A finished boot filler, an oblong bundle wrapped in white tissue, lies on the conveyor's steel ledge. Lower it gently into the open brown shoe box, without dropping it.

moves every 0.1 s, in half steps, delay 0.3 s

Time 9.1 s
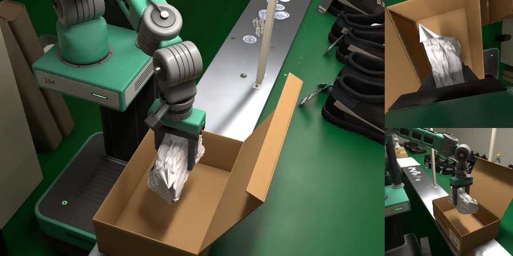C543 R497700431500600500406500534061e451600506

R500594500
R500584500
R500570500
R500552500
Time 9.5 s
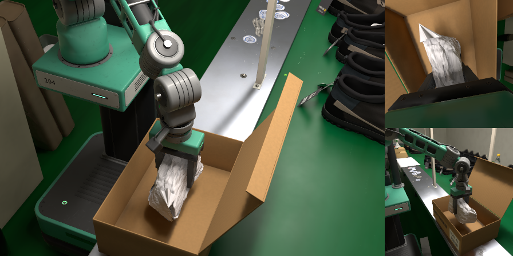C543 R497716431500600500406499534061e453604502

R500540500
R500526500
R500516500
R500508500
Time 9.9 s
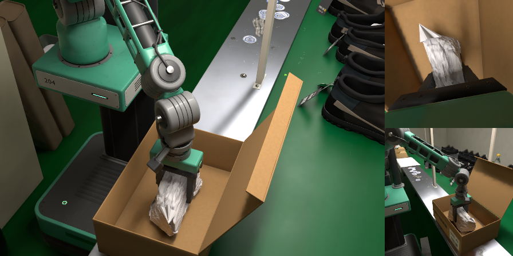C543 R497730431499600500406499534061e456610498

hold
hold
hold
R498502500500500500540
R498502500500500500540
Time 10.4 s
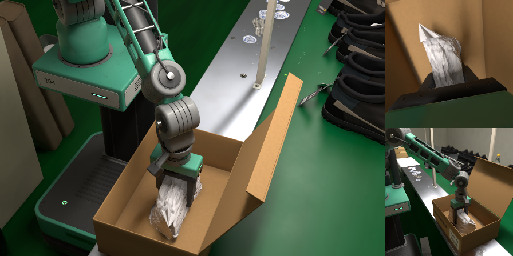C543 R497732431500600500406500534061e457611496

R500502500500500500540
R500502500500500500540
R500500500500500500540
R500498500500500500532
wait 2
